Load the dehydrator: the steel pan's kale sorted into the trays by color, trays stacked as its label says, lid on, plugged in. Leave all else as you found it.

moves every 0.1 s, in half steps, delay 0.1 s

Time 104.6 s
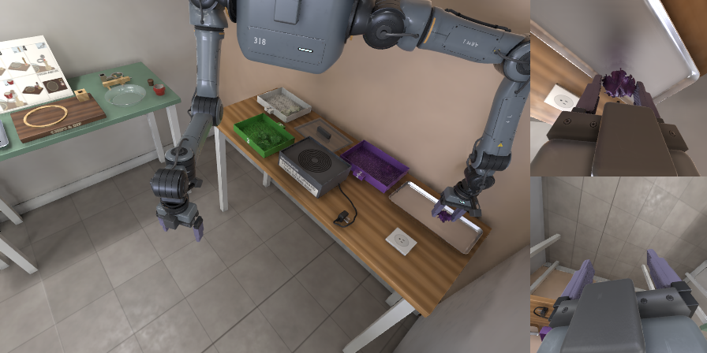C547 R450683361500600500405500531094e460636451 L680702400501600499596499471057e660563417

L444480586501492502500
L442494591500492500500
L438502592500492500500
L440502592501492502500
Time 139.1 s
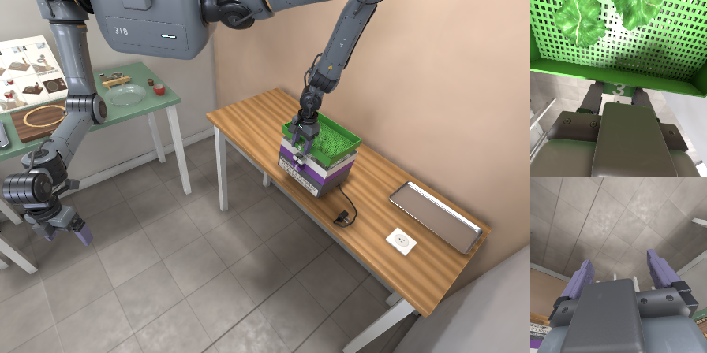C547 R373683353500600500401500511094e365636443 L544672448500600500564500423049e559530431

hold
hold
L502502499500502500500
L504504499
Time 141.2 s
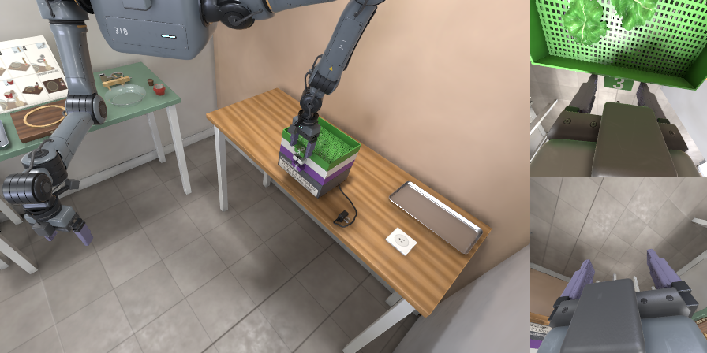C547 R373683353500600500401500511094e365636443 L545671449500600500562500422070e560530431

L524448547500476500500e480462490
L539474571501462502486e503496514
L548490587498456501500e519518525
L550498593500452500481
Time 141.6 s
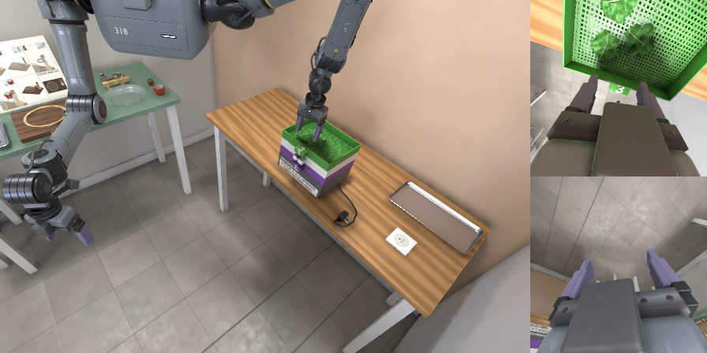C547 R374683353500600500401500511094e365636443 L553661463500600500580500441056e557523431

L551500595500452500500
L551500595500452500494
L551500597500452500500
L551502595500452500500
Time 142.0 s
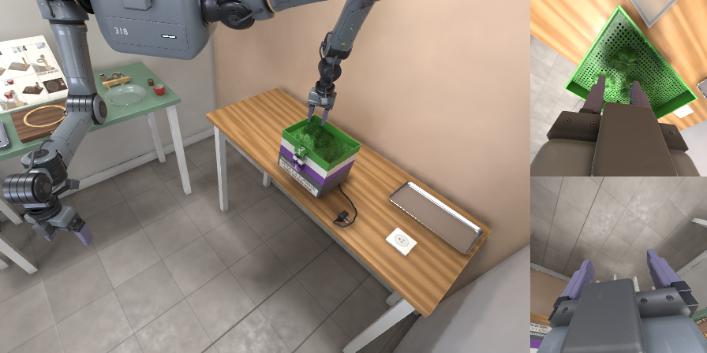C547 R373683353500600500401500511094e365636443 L564661484499600500597501474044e563532439

L550502593500452500500
L550500593501452497500
L551500595501452497500
L551500595500450500500
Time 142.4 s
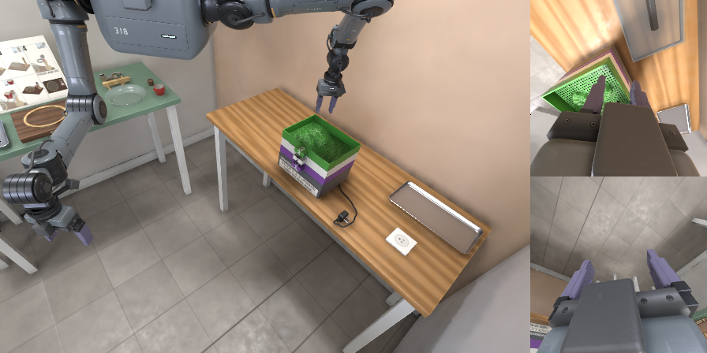C547 R373683353500600500401500511094e365636443 L575661505500600500599500511044e568545448

L553500594500450500500
L552504592501452497500
L545524584499458498500
L537544574499462498500
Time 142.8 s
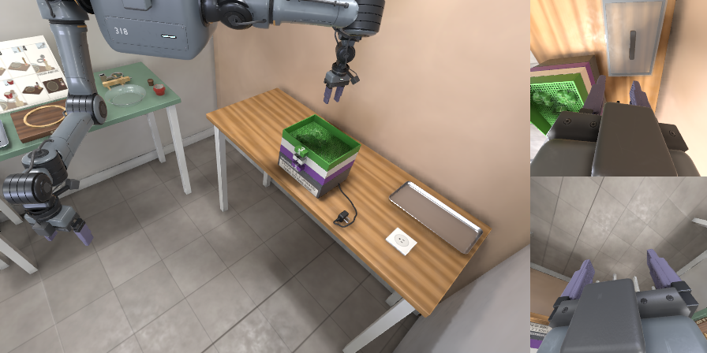C547 R374683353500600500401500511094e365636443 L587663525500600500589501545044e569563461

L525572549499474498500e487568561
L516594522501486497500e487556551
L507606508
L504608499
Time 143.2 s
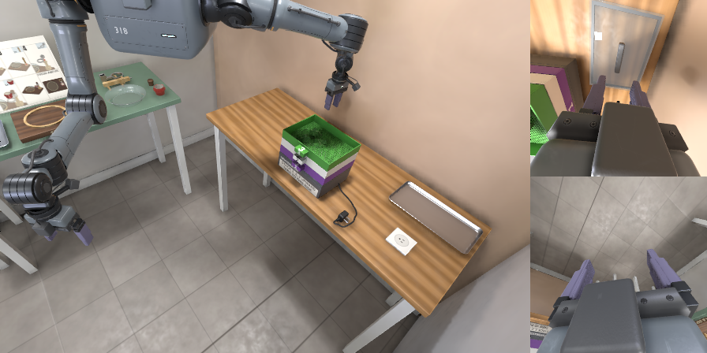C547 R373683353500600500401500511094e365635443 L590679532499600500582501557044e567574471

L503602497
L502590499
L502566499
L502542499
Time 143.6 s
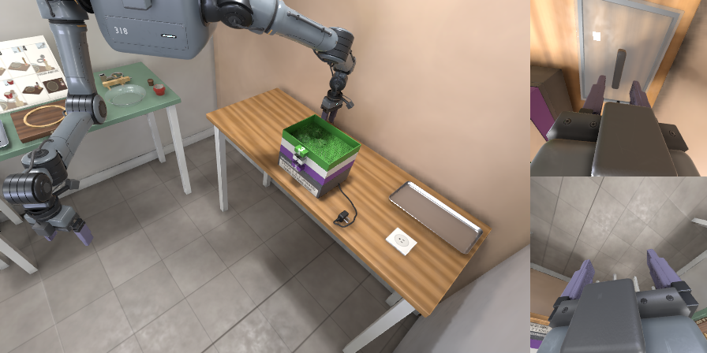C547 R373683353500600500401500511094e365635443 L590701532500600500583500556044e561588480

L504518499
L500506500
hold
hold
L502512499
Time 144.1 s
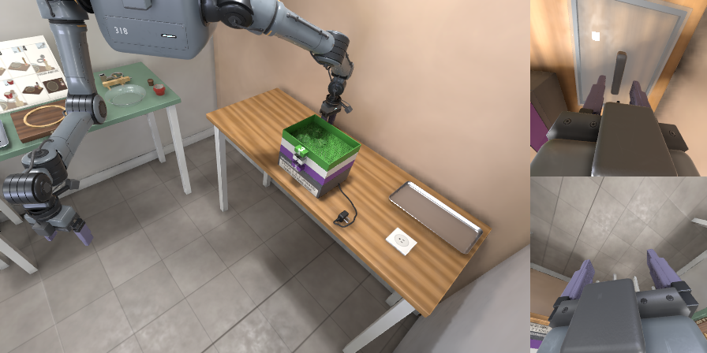C547 R373683353500600500401500511094e365635443 L590704532500600500583500556044e560590481

L501528497
L497542499
L499546498
L501538497498500501500
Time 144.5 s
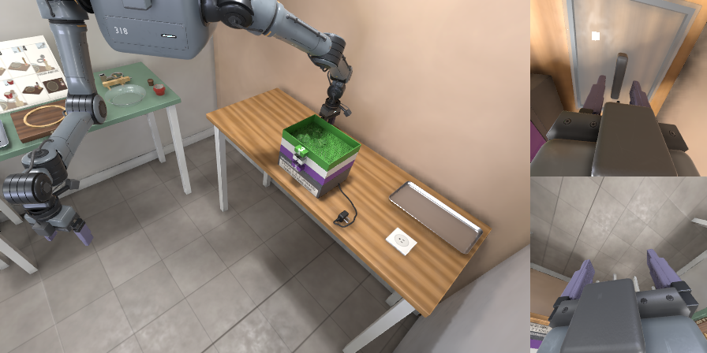C547 R373683353500600500401500511094e365635443 L590709532500600500583500556044e557594484

L502524499498500501460
L500512500500500500460
L500504500502500499460
hold
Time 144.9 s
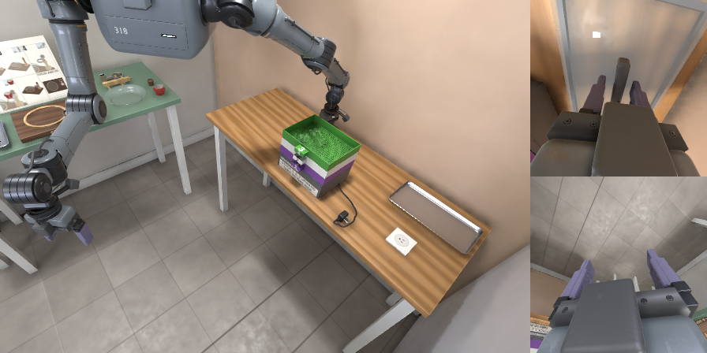C547 R373683353500600500401500511094e365635443 L590716531500600499583500556044e553598489

L502500499500500500467
hold
L500500500
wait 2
L500480500
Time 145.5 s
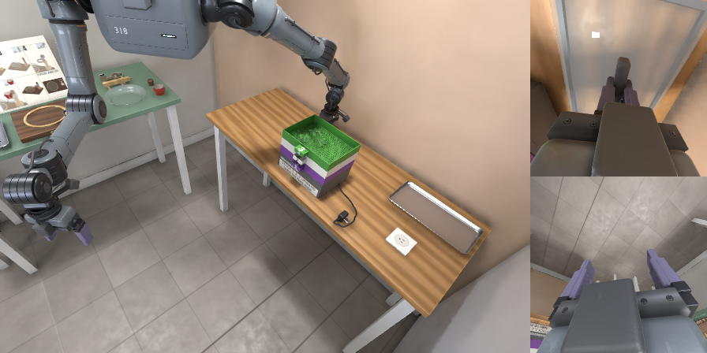C547 R373683353500600500401500511094e365635443 L590716531500600500583500556017e553598488

L500454500
L504422501
L503400501
L500390500
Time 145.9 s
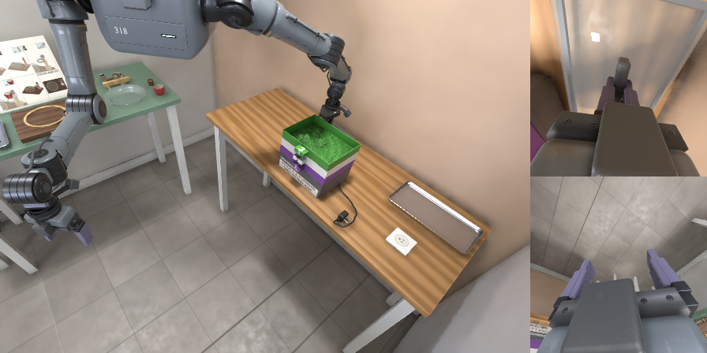C547 R373683353500600500401500511094e365635443 L590706531500600500583500556017e559591482

L500388500
L501388502e523444463
L501390502
L498392494
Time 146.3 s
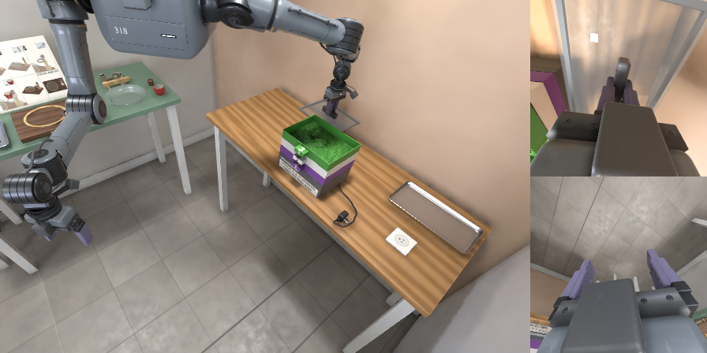C547 R373683353500600500401500511094e365635443 L590682531500600500583500556017e566576472

L494398487
L485424463
L476452434498498501500
L470476411498496501500
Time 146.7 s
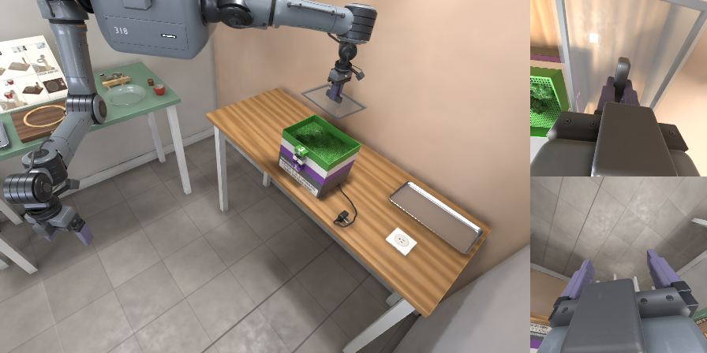C547 R374683353500600500401500511094e365635443 L589661527501600500583500556017e569564463

L465490402501496502500
L461498397
L461500397500496500500
L464498398500496500500
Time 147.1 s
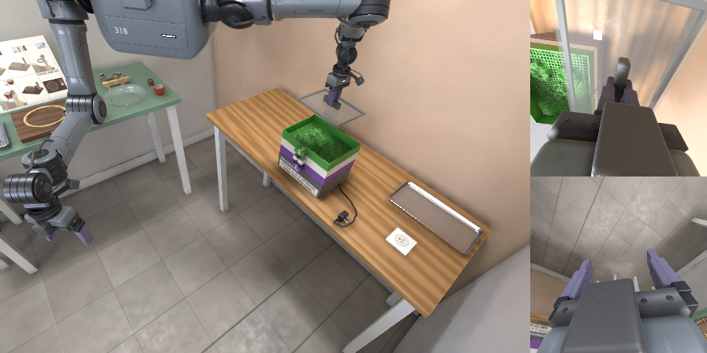C547 R373683353500600500401500511094e365635443 L580659504500600500581500559017e567542445

L466498398501496502500
L465498396
L464498400498498501500
L468498410498496501500
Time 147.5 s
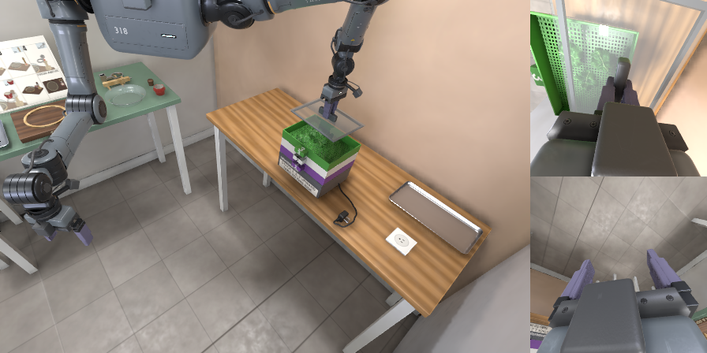C547 R373683353500600500401500511094e365635443 L573659484500600500579500561017e562531437

L473502427500496500500
L484512453
L492522477
L497516492
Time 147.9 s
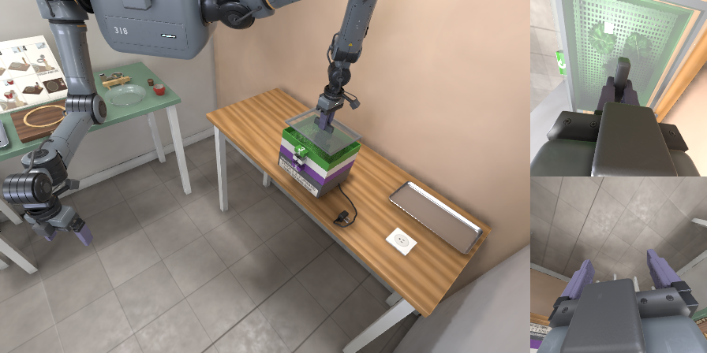C547 R373683353500600500401500511094e365635443 L567660468500600500578500562017e558524433

hold
hold
hold
L503496497
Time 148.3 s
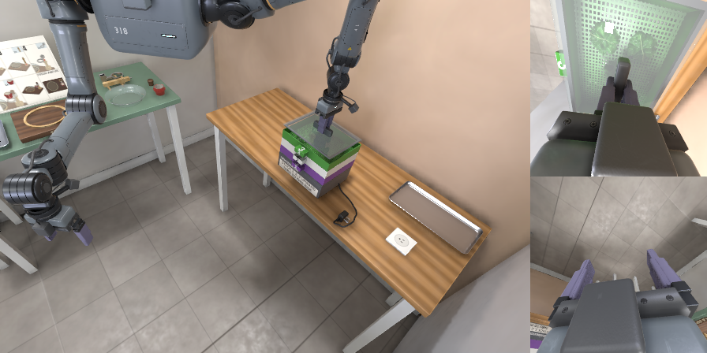C547 R373683353500600500401500511094e365635443 L567662467500600500578500563017e559526433

L506496492
L506502492
L503506497
hold
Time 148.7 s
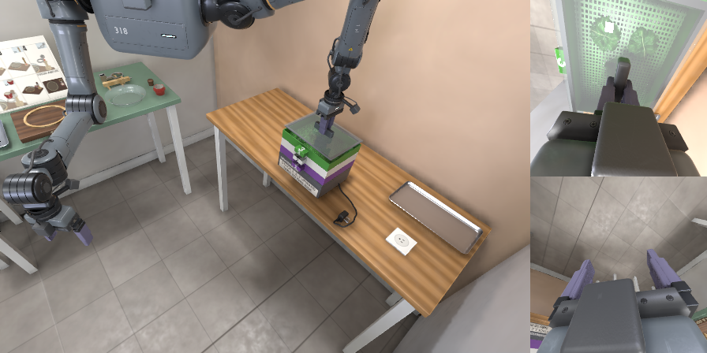C547 R373683353500600500401500511094e365635443 L568663465500600500578500562017e558525433

hold
L500498500
hold
L500500500
L500504500
L500508500502500499500
